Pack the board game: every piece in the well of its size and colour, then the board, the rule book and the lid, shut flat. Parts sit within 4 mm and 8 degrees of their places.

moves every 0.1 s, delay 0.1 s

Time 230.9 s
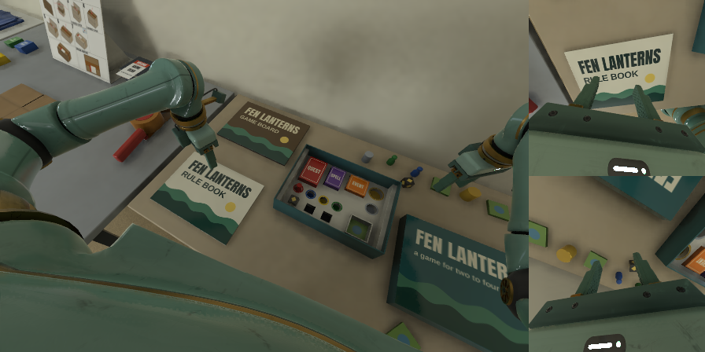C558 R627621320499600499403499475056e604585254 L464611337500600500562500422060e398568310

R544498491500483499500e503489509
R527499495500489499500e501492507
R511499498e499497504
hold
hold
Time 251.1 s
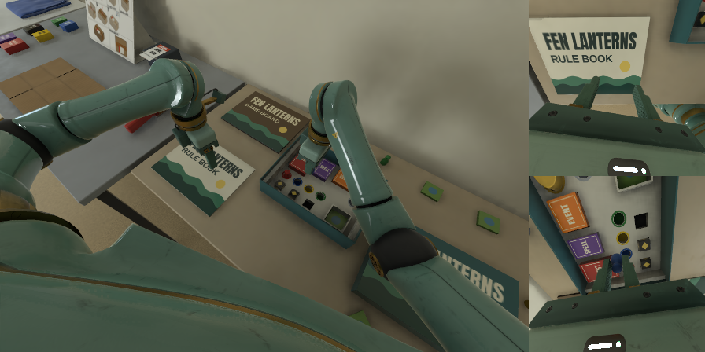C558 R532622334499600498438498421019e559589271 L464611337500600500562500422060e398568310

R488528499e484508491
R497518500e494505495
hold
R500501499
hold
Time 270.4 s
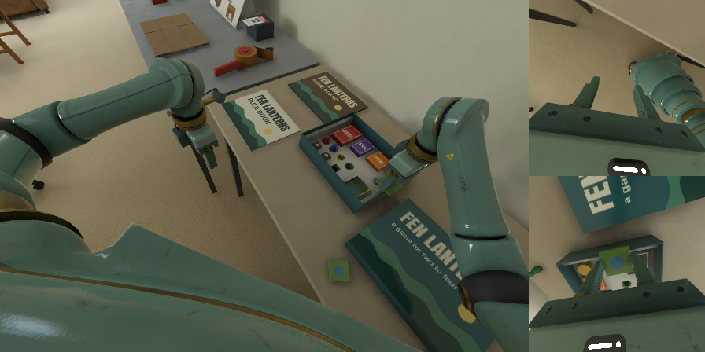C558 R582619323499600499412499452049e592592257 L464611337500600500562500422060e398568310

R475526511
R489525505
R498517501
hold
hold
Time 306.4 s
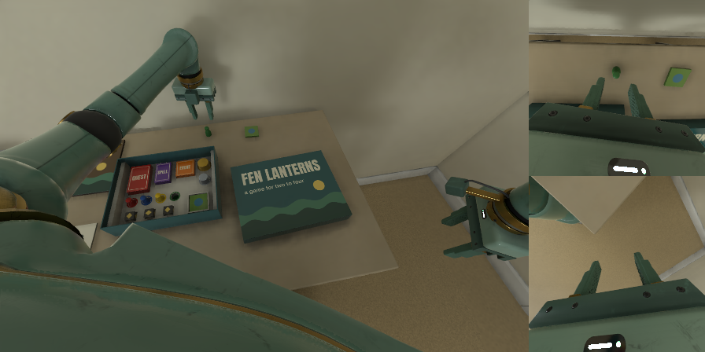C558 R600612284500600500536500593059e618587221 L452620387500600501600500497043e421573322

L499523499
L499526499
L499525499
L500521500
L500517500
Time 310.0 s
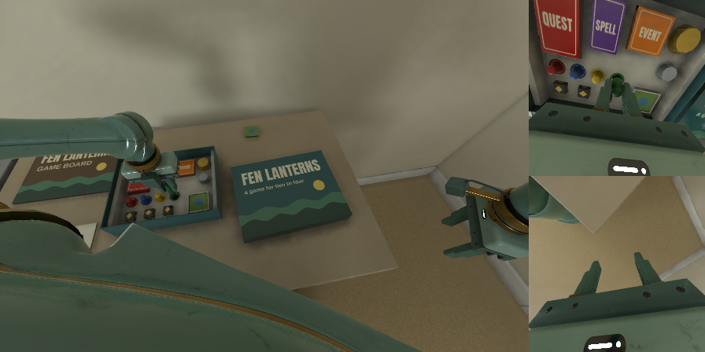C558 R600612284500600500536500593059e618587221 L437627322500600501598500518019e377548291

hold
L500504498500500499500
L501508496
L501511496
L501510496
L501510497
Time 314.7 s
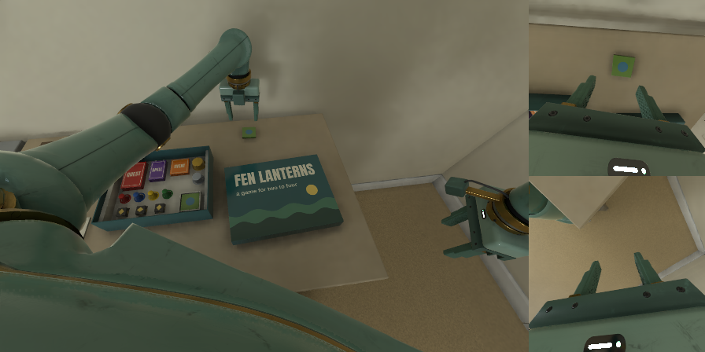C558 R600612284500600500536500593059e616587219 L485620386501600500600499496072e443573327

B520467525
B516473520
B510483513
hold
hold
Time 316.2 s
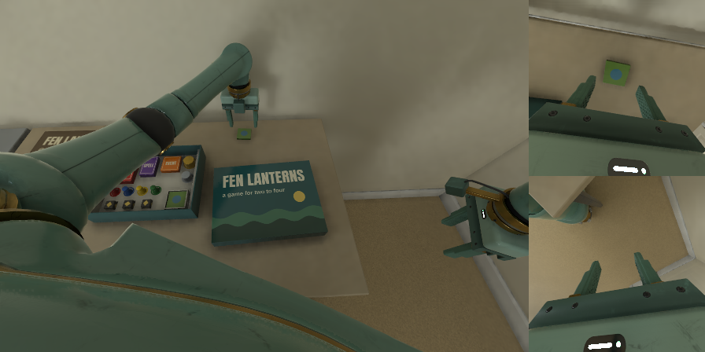C558 R600612284500600500536500593059e618587221 L485630387501600499600499497072e446575326

L498527501500499500460
L499515501501499500460
L500506500501500500460
L500502500501500500490
L500502500500500500490
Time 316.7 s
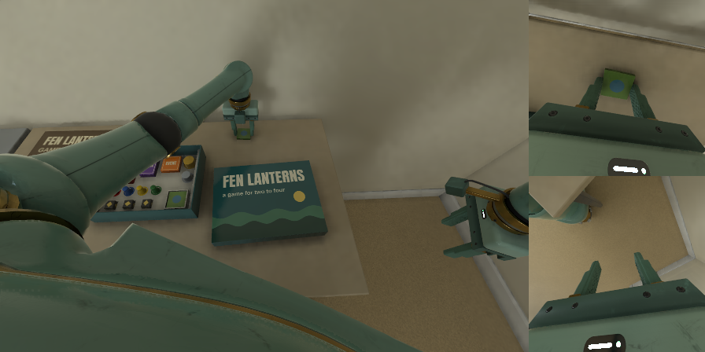C558 R600612284500600500536500593059e618587221 L484639388501600499600499498049e449576325

L500502500500500500490
hold
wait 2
L499491499
L498479497
L492464488
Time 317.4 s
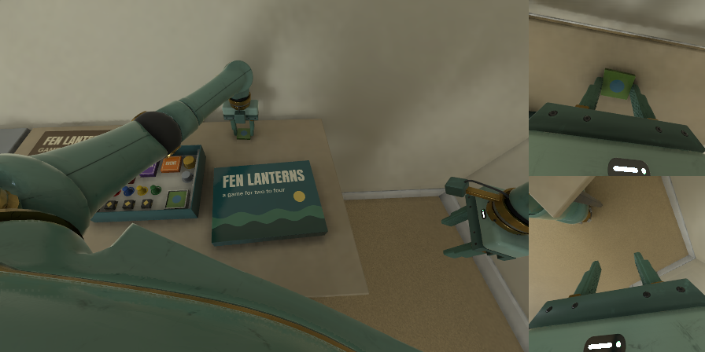C558 R600612284500600500536500593059e618587221 L484638387501600499600499498049e448576325

L484457477500499500500
L475465464
L470479455499499500500
L467490449498498500500
L466495447
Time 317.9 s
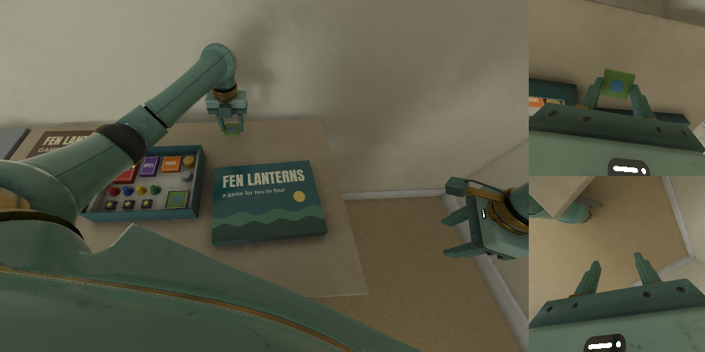C558 R600612284500600500536500593059e618587221 L475622373501600501600499499049e427580319

L465497446498499500500
L466497447498499500500
L466497447498498501500
L466497446e451476468
L465497446499498500500e452468465
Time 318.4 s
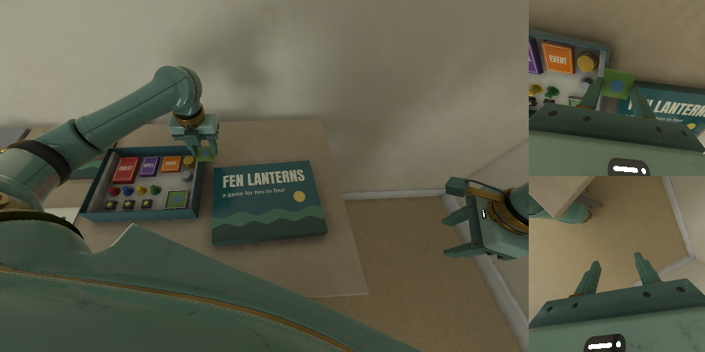C558 R600612284500600500536500593059e618587221 L458620345501600500600499502049e398575305

L465498447499498500500e454455467
L468507453e463450473
L475516461
L484522475
L493522488500500500500
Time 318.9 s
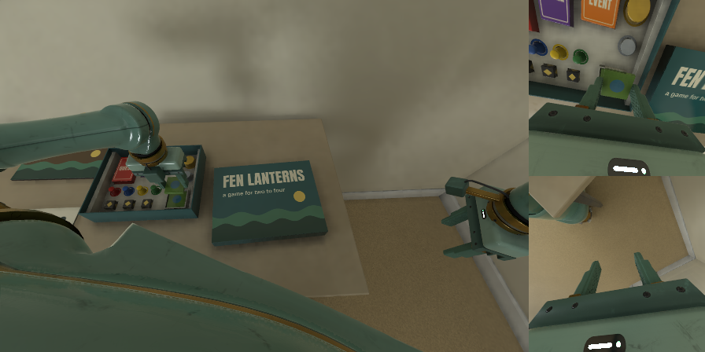C558 R600612284500600500536500593059e618587221 L442623320501600499600499504049e377554290

L497515496
hold
L500500500
hold
hold
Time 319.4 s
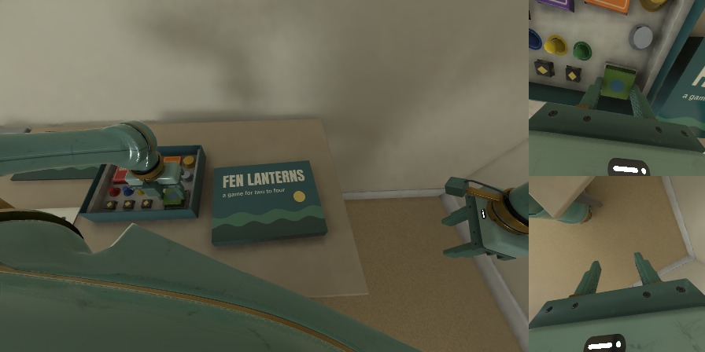C558 R600612284500600500536500593059e618587221 L440629317501600499600499504049e377554288

L501502499499500500500
L502505499
L502507500499500500500
L500507500
L499505500
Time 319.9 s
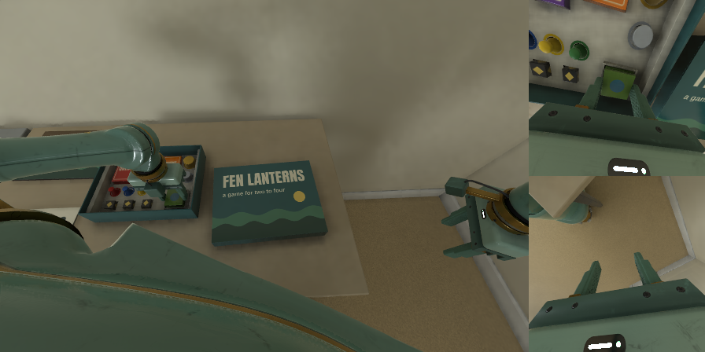C558 R600612284500600500536500593059e618587221 L441631317501600498600499504049e377557287

hold
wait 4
R500500500
R499501501501501499500
R499502503502502499500
R498502505502504498500
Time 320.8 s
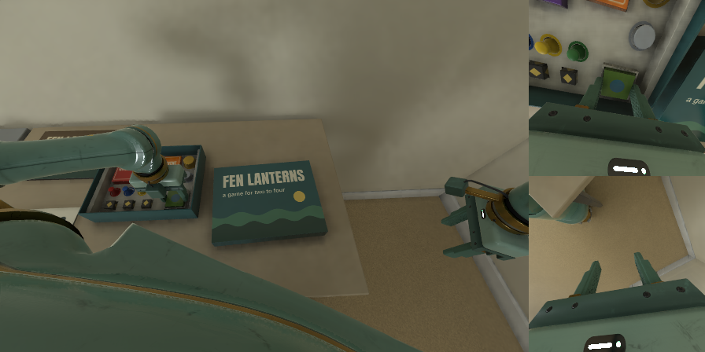C558 R600612284501600500537500593059e618587221 L441633317501600498600499504049e377558287

R497503507503505498500
R496504509504506497500e495505503
R495505510506507497500e495505502
R494504513507508496500e493507504
R492504515508510497500e489510505
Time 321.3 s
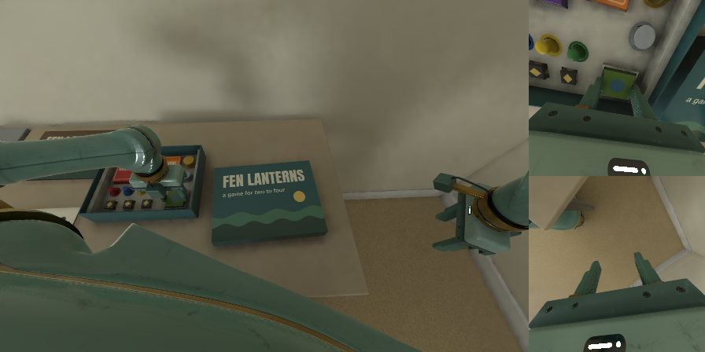C558 R598614288505600506545492589059e615590222 L441633317501600498600499504049e378558287

R490504517510511497500e487511505
R488504519511512497500e486512504
R487502521513513498500e484513505
R484499523515514500500e483514505
R482497524517514501500e481514505
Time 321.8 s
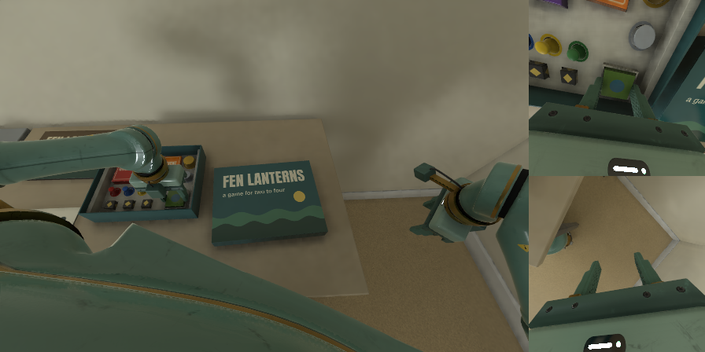C558 R593616298513597522562474574059e608595225 L441633317501600498600499504049e378558287

R479494526519515502500e480514505
R475491528521516505500e477514505
R472487529523517507500e475514505
R470482529524517510500e473514505
R468477529526516512500e472513504
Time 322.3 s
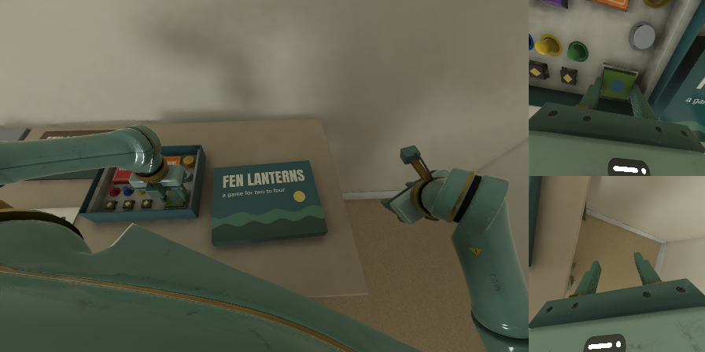C558 R581613312518585549581459542059e598602228 L441633317501600498600499504049e377558287

R471469531529513510500e474512504
R487465533528502496500e486506502
R508465535524489474500e503500499
R521467534518482457500e516494497
R521467531514480448500e521491496
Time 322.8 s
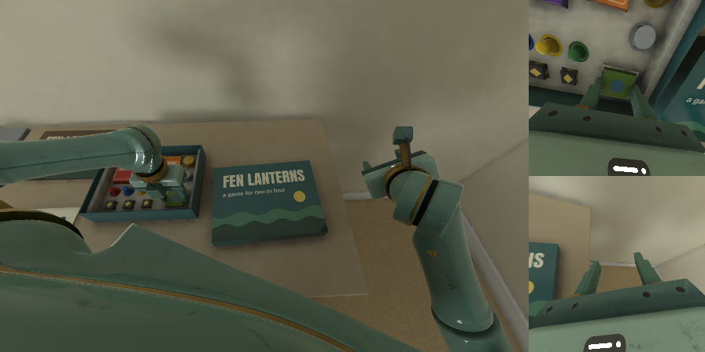C558 R573598329524554580582445512059e589606231 L441633317501600498600499504049e378558287

R515466527513479444500e522489495
R507467524512480442500e522489495
R499471520511481442500e522488495
R491476515511481440500e522487495
R485482510511480440500e522486494
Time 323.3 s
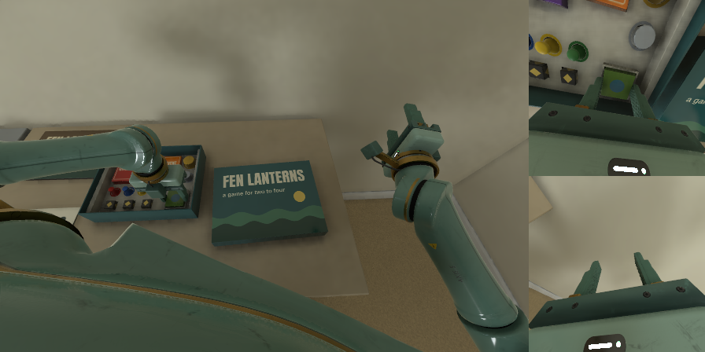C558 R579581343521508597495401509059e600601230 L441633317501600498600499504049e378558287

R480491506511480439500e522486494
R478500501511480439500e522484494
R476511495511480440500e521484494
R476517489512478443500e520484494
R473518483513476448500
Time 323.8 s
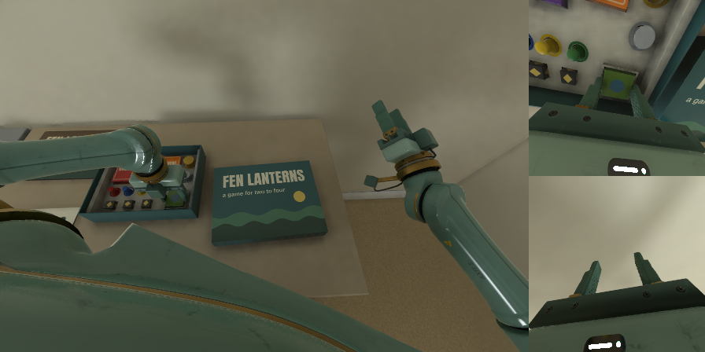C558 R568578346479486597413458475059e610593227 L441633317501600498600499504049e377558287

R469512478514473456500
R467509473513471463500
R468509469511470467500
R472510466509470470500e509487507
R477511464508470471500e507489508
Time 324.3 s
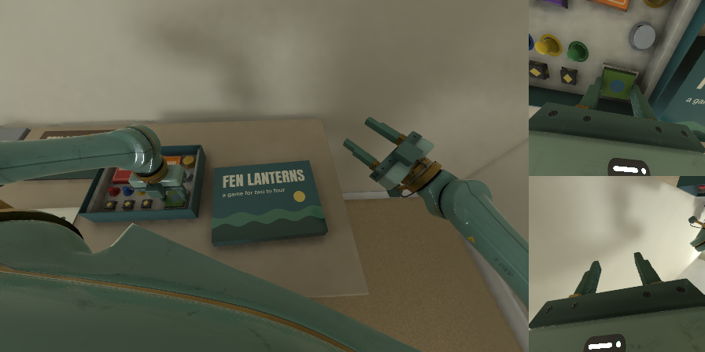C558 R551584334430500571432533434059e618585228 L441632317501600498600499504049e377558287

R485515463506471472500e506489508
R494518464505473472500e507488509
R503521466504475472500e506488508
R512523469503476471500e506488508
R519523473503478471500e506488508
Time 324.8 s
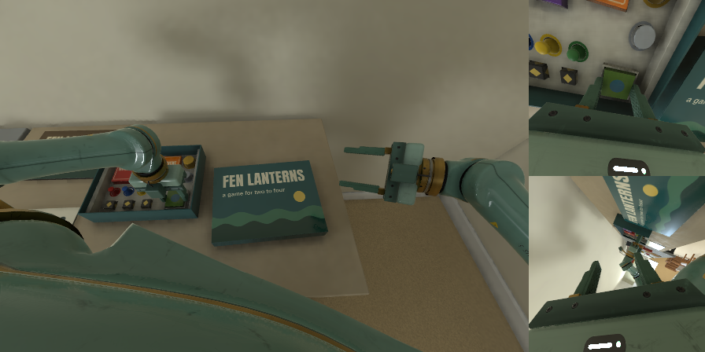C558 R545593315412535532494560420059e621580231 L441632317501600498600499504049e377558287

R526522476502480472500e506488507
R531520480502482473500e505489506
R535517484502484473500e505489506
R538514487502486473500e505490506
R539511491502487475500e504490505
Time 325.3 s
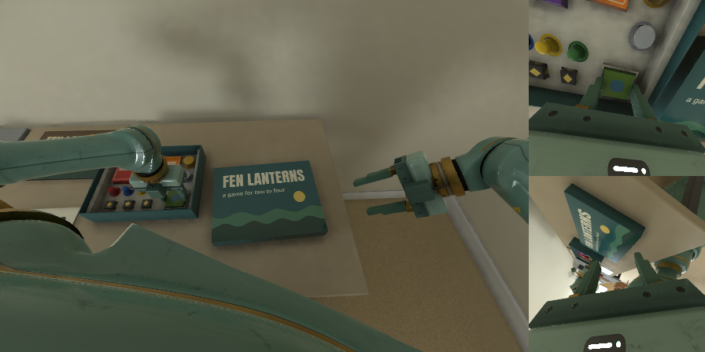C558 R558604303432573507549552430059e624575234 L441633317501600498600499504049e377558287

R540507493502489476500e503491505
R539504495501490478500e503491504
R537501497501491479500e503492504
R536499499501492481500e503492504
R533497499501493482500e503494503
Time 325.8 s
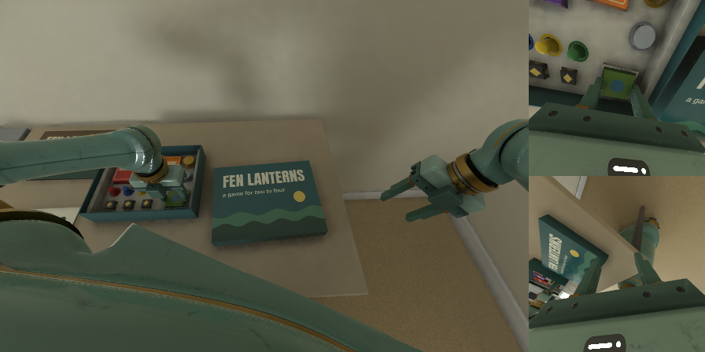C558 R577608300467594499578527444059e625571236 L441633317501600498600499504049e378558287

R530496500501494484500e502494502
R526495500501495487500e502495501
R522495500501497489500e502496501
R517495501501497491500e501497501
R513496501501498493500e500497502
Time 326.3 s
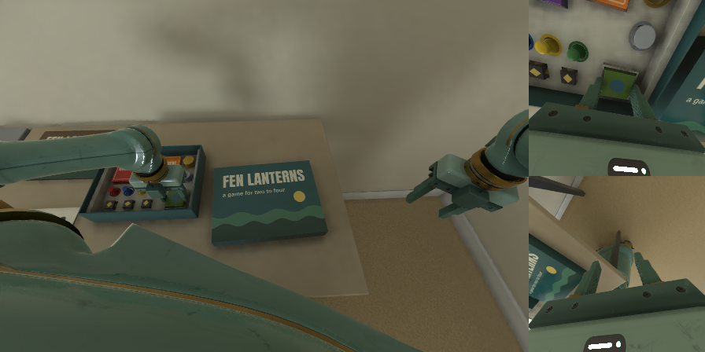C558 R592606300492600499587507452059e627568237 L441632317501600498600499504049e377558287

R509497500500499495500
R505498500500499497500
hold
hold
L500499499500500500510
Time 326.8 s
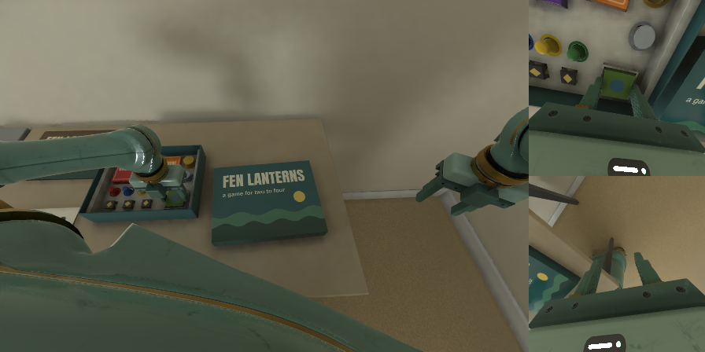C558 R596605300500600500589500454059e627567237 L441633317501600498600499504049e377558287

L500499499500500500508
hold
L500500500
R500500499500500500540
R497501503 L500493500
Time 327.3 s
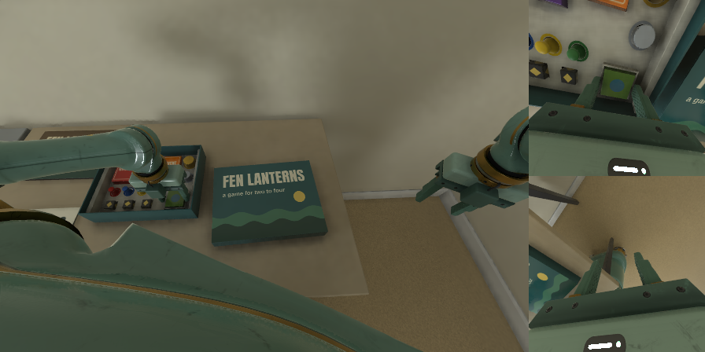C558 R596605300500600500589500454059e627567237 L441633317501600498600499504057e377558287

R493503508 L501482500
R488504514501501501500 L509471506500502500500
R485505518 L521465515500504499540
R481507523501501502500 L534472525500507498540
R478509527501501502500e480513525 L546487532500509498531
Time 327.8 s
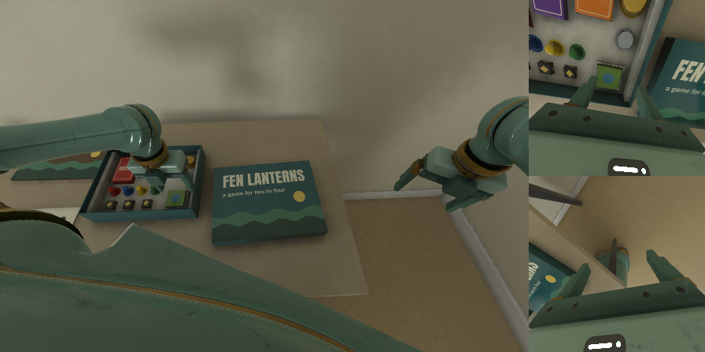C558 R591607307499600501589501453099e624569243 L446620321502600498600498500084e379557291

R476510530501501502500e476515526 L553498536500511498500
R475511531502501502500 L555500538500512498500
R474510531502501502500 L554501537500512497500e557528533
R474510530502501502500 L553501536501511497500e558522528
R474509531502501502500 L553501536501511497500e559516525
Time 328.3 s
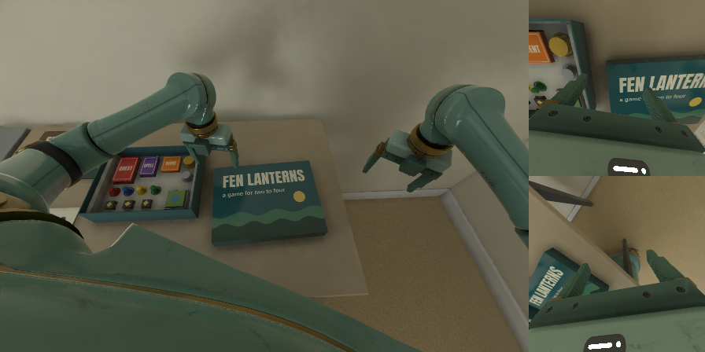C558 R578613323495600502587505452099e612575256 L473619340505600497598494481099e404579308

R475509531502501502500 L553500536501511498500e560510522
R475510531502501502500 L553501536500512497500e562506519
R475510530502501502500 L553501535500512497500e563502515
R477509527503501502500 L552501535500511497500e564496512
R480507524 L552501535501510497500
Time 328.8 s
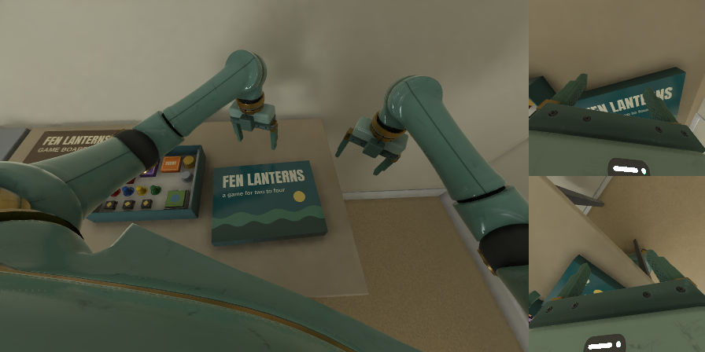C558 R564618338491600504586509450099e596577269 L500619359508600494592490461099e436583319

R484505520502501501500 L544501529501509498500
R487504516 L533501521501507498500
R491503510 L518501512501504499500
L508501505
hold
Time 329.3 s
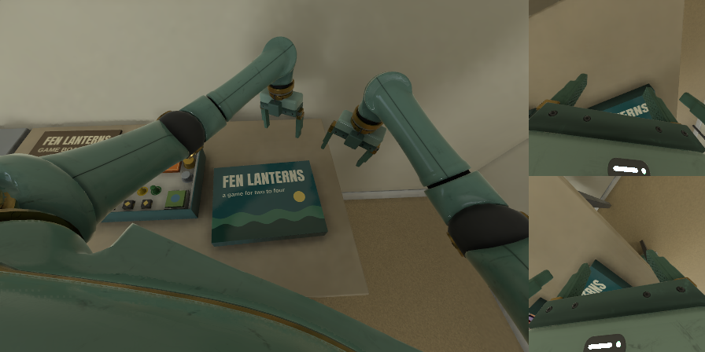C558 R557621347490599505586511450099e585576275 L517620371510599493586488450099e462575324

R500499500501500501500 L500500500501500499500
hold
hold
B499502502
B497508506
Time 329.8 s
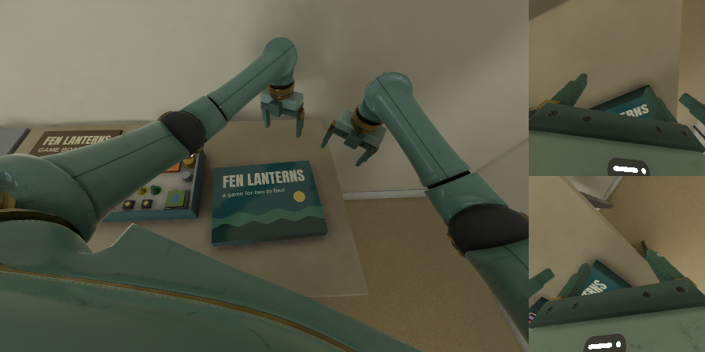C558 R557621347489599506586512450099e585576275 L517620372510599494586488450099e462575324

B495517512
B492526518
B489534523
B487540527
B485545531
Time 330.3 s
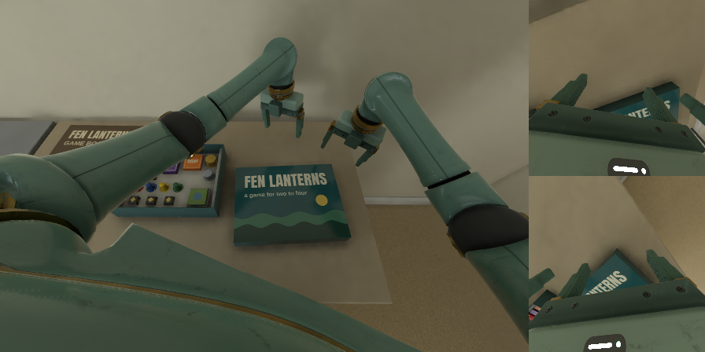C558 R557621347489599506586513450099e588576274 L517620372510599494586488450099e465575324

B483549534
B483551535
B483552535
B483550534
B484546532
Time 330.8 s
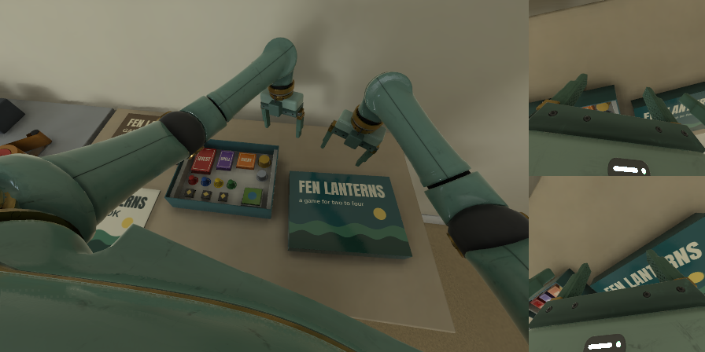C558 R557621347489599506586512450099e589576274 L517620372511599494586488450099e466575324

B486541529
B488535524
B491528519
B494519513
R502500499 B497511507
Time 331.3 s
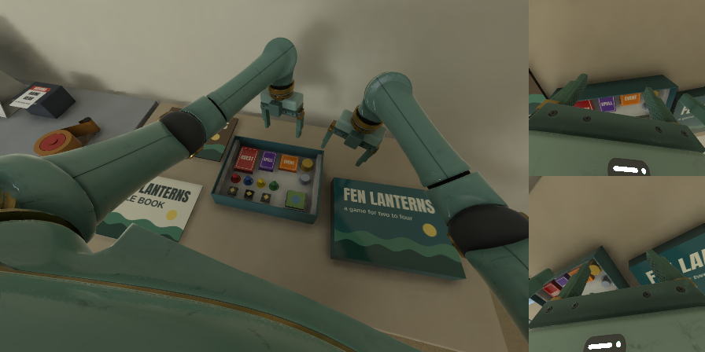C558 R558621347490599506586512450099e587576275 L518620372511599494586487450099e464575324

B499507504
B500511507
B501521514
B501533521
B500542527
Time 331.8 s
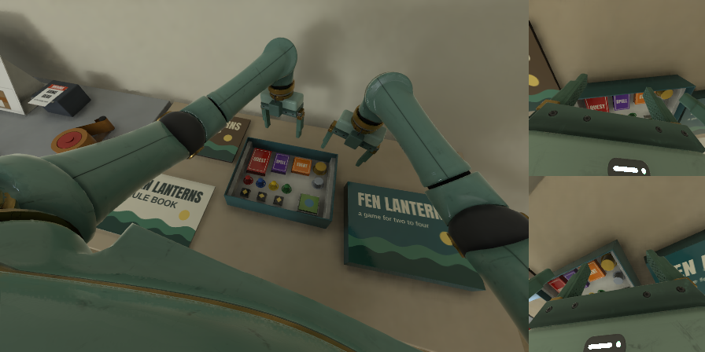C558 R557621347489599506585513450099e587576274 L517620372510599494586488450099e463575323

B500550532
B500555536
B500558538
B499560539
B499558537
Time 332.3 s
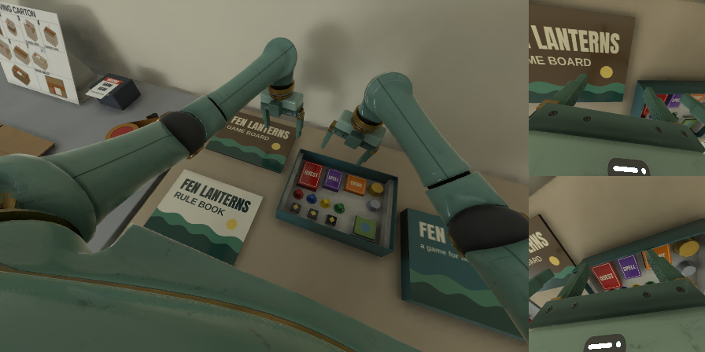C558 R558621347489599506586512450099e589576273 L517620372510599494586488450099e466575323

B500554535
B500546530
B500539525
B500530519
B501518512
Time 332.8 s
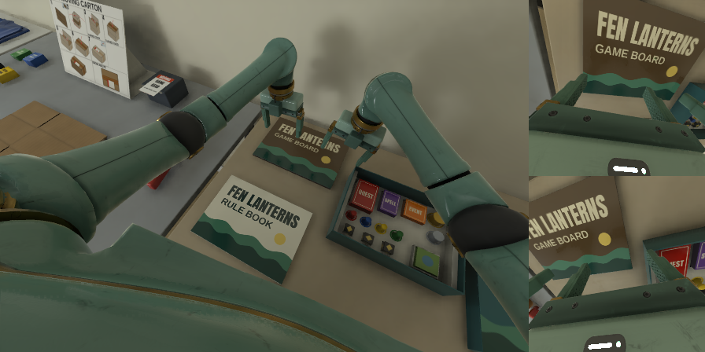C558 R558621347490599506586512450099e588576274 L517620372511599494586488450099e464575323

hold
hold
hold
hold
hold
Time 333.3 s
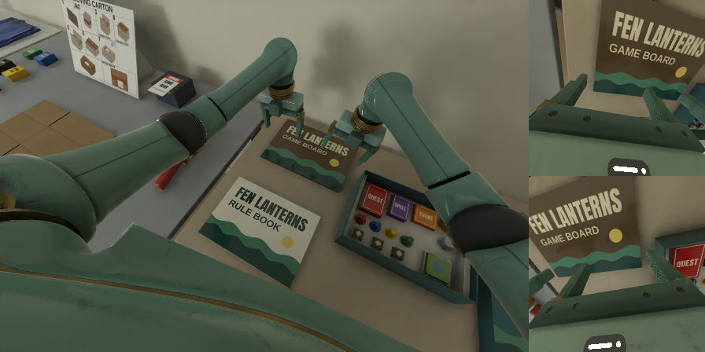C558 R557621347489599506586512450099e585576275 L517620372510599494586488450099e462575324

hold
hold
hold
hold
R500509497500500501500 L500509499
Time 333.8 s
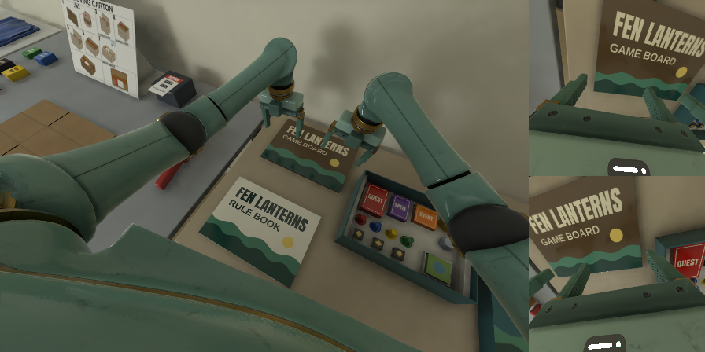C558 R557621347489599506586512450099e586576275 L517620372510599494586488450099e462575324

R501519495499500502500 L500519497
R501530496 L500529496500499500500
R500535499 L500534496
R499533499 L499532497
R499526499 L500524498
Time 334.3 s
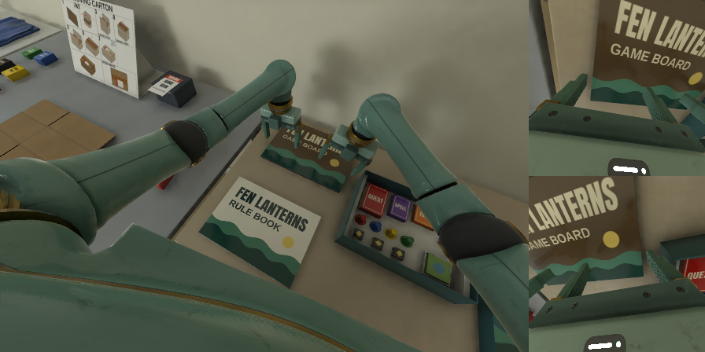C558 R558634346487599505585513449099e584580273 L517633370510599493586488451099e462579321

R500516499 L500515498
R499509500 L501509498
R497503502 L502503498
R494502503 L505500497
R490502505 L509500496
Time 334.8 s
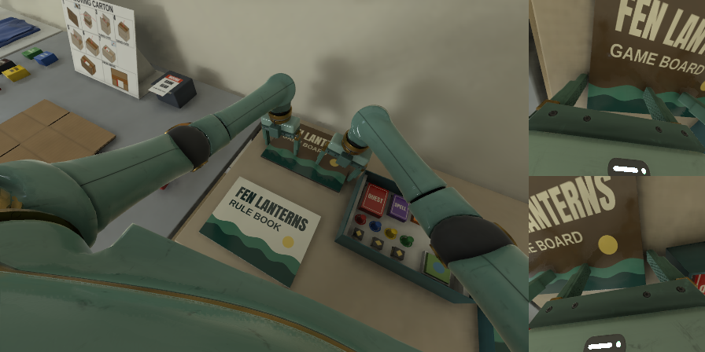C558 R557640346489599505585512449100e581582273 L518639370510599494586488451100e464581320

R488502506 L510500495
R489501506501499502500 L509500496
R489501505502499503507
R490500504
hold
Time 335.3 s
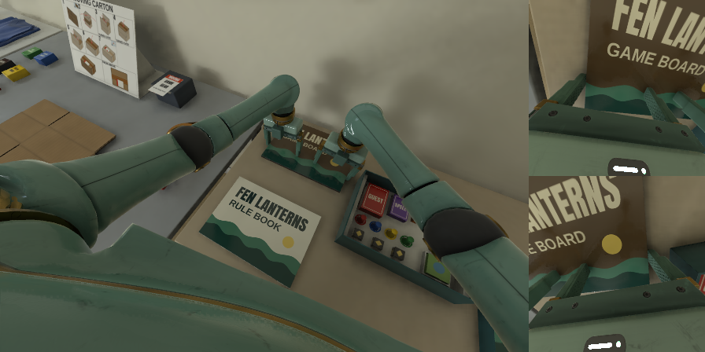C558 R556641347492600503586509449103e578580275 L519639370508600495587491451102e465580319

L509499495498500497507
hold
hold
R490491503 L508490495
R490480503 L508479495
R491467503 L509467495
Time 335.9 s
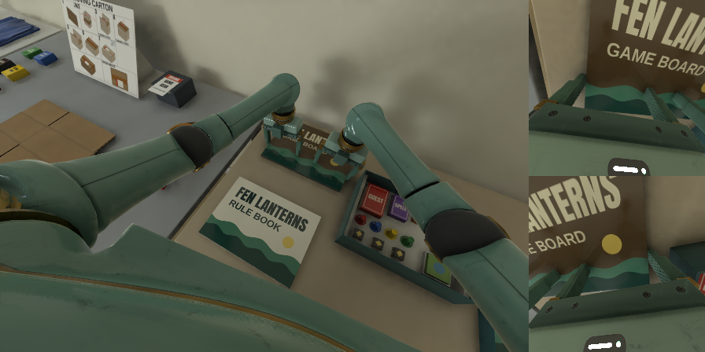C558 R556639347491600504586510449103e579580275 L519637369508600495587491451103e465580319

R492460502 L510462494
R496461498502497503500 L513462488499498496500
R503467493501495503500 L518468480499496496500
R513479485501491504500 L526480468498492497500
R522490479501488504500 L533491457498489497500
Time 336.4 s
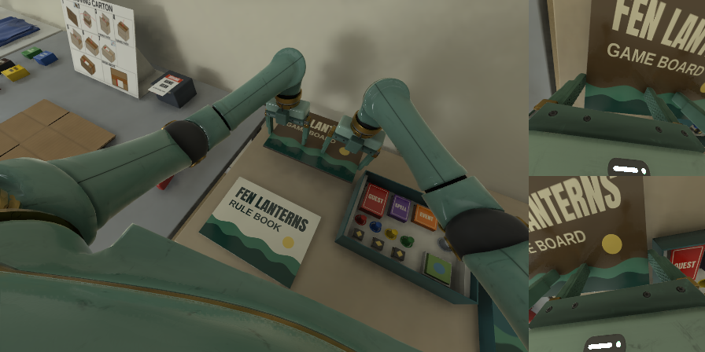C558 R560623344491600504588510454103e585577274 L522621365508600497589491455103e463579321

R525497476501486504500 L537497452498487497500
R524497477501486503500 L536497452499487496500
R518497480500488503500 L532497459499489496500
R510497486500491503500 L526497468498492496500
R501498493501495504500 L518497480498496496500
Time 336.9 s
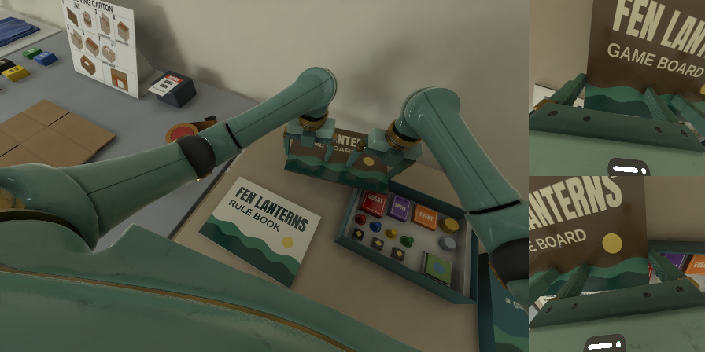C558 R576622333490600501596510473103e599580264 L535620346508600499596492475103e466584316

R493498498501497504500
hold
hold
hold
B499499498
B493494487
